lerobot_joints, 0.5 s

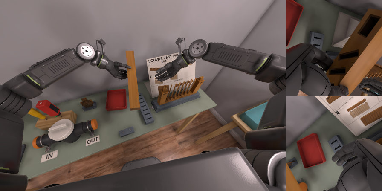R joints 101 64 -102 105 123 -54 94, 504 -156 1109, -16 94 -29, 49 -18 -85, 58, tips 13 4 104, 17 75 105, 3 74 106, -11 75 102, -23 74 92. L joints 83 35 -80 86 118 -59 106, 547 -15 1119, -27 -96 -12, -35 -1 94, 29, tips 14 -18 104, 16 -60 106, 4 -60 105, -10 -58 102, -23 -54 91. Torso joints 770. Base. Head -10 52. Camera 129 -14 1433, 60 -11 -79, -18 -98 0
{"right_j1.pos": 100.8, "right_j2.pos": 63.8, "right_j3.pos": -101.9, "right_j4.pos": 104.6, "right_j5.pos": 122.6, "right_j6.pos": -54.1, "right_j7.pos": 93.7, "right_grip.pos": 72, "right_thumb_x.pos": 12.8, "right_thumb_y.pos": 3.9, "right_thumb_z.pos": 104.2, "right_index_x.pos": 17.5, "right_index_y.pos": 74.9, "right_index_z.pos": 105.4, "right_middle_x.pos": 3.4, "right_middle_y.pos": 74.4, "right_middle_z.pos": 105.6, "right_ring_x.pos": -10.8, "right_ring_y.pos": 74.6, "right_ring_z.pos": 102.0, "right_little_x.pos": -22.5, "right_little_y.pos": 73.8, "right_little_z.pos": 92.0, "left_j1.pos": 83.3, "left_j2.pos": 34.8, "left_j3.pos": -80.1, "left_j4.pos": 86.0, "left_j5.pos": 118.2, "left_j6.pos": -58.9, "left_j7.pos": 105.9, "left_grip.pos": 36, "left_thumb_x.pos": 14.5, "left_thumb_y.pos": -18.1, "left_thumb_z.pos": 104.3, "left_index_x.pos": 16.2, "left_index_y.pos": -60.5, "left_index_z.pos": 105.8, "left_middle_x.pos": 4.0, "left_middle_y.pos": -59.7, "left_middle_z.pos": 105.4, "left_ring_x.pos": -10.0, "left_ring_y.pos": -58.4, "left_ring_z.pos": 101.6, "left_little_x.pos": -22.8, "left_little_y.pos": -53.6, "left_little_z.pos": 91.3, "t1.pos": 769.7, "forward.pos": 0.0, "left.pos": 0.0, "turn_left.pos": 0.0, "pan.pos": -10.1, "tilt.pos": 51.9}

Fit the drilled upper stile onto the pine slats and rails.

{"right_j1.pos": 94.4, "right_j2.pos": 64.9, "right_j3.pos": -101.5, "right_j4.pos": 108.0, "right_j5.pos": 133.0, "right_j6.pos": -41.7, "right_j7.pos": 100.5, "right_grip.pos": 72, "right_thumb_x.pos": 13.0, "right_thumb_y.pos": 3.9, "right_thumb_z.pos": 104.1, "right_index_x.pos": 18.3, "right_index_y.pos": 75.6, "right_index_z.pos": 106.1, "right_middle_x.pos": 3.4, "right_middle_y.pos": 74.6, "right_middle_z.pos": 105.7, "right_ring_x.pos": -10.8, "right_ring_y.pos": 74.7, "right_ring_z.pos": 102.0, "right_little_x.pos": -23.2, "right_little_y.pos": 76.6, "right_little_z.pos": 90.7, "left_j1.pos": 83.5, "left_j2.pos": 34.4, "left_j3.pos": -80.5, "left_j4.pos": 86.2, "left_j5.pos": 117.9, "left_j6.pos": -58.4, "left_j7.pos": 108.0, "left_grip.pos": 18, "left_thumb_x.pos": 17.4, "left_thumb_y.pos": -62.1, "left_thumb_z.pos": 81.3, "left_index_x.pos": 17.2, "left_index_y.pos": -33.5, "left_index_z.pos": 94.8, "left_middle_x.pos": 4.0, "left_middle_y.pos": -46.2, "left_middle_z.pos": 100.7, "left_ring_x.pos": -10.0, "left_ring_y.pos": -53.5, "left_ring_z.pos": 100.6, "left_little_x.pos": -22.9, "left_little_y.pos": -53.5, "left_little_z.pos": 91.3, "t1.pos": 771.3, "forward.pos": 0.0, "left.pos": 0.0, "turn_left.pos": 0.0, "pan.pos": -10.1, "tilt.pos": 51.9}
